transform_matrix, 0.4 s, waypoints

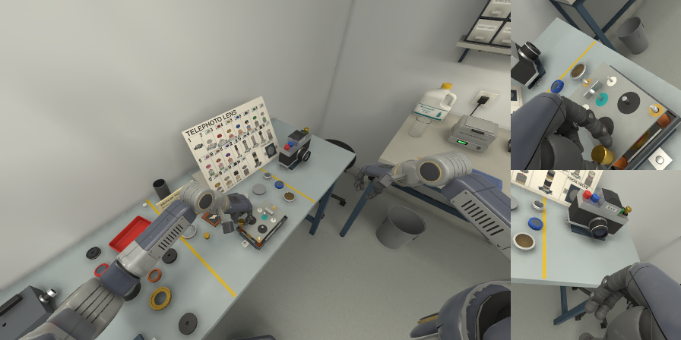R 484 -399 191, 0 0 -100, 99 17 0, 21, tips 14 29 124, 23 64 125, 7 65 125, -10 40 66, -21 39 60. L 493 -4 73, 0 0 -100, -49 87 0, 2, tips 3 -34 125, 28 -57 126, 7 -44 71, -10 -41 65, -22 -40 57. Base. Camera 114 -11 701, 70 -8 -71, -11 -99 0
right matrix: -0.167 0.986 0.003 0.484 0.986 0.167 0.003 -0.399 0.002 0.004 -1.000 0.191; gripper: 0.021; thumb: 0.014 0.029 0.124; index: 0.023 0.064 0.125; middle: 0.007 0.065 0.125; ring: -0.010 0.040 0.066; little: -0.021 0.039 0.060
left matrix: -0.870 -0.493 -0.001 0.493 -0.493 0.870 0.005 -0.004 -0.001 0.005 -1.000 0.073; gripper: 0.002; thumb: 0.003 -0.034 0.125; index: 0.028 -0.057 0.126; middle: 0.007 -0.044 0.071; ring: -0.010 -0.041 0.065; little: -0.022 -0.040 0.057
base: 0.000 0.000 0.000

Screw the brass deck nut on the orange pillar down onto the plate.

right matrix: -0.167 0.986 0.004 0.484 0.986 0.167 0.003 -0.399 0.002 0.004 -1.000 0.191; thumb: 0.015 0.029 0.124; index: 0.023 0.065 0.126; ring: -0.010 0.040 0.065; little: -0.021 0.040 0.059
left matrix: -0.871 -0.492 -0.001 0.493 -0.492 0.871 0.004 -0.005 -0.001 0.004 -1.000 0.073; gripper: 0.013; thumb: 0.011 -0.026 0.124; index: 0.019 -0.065 0.125; middle: 0.007 -0.045 0.070
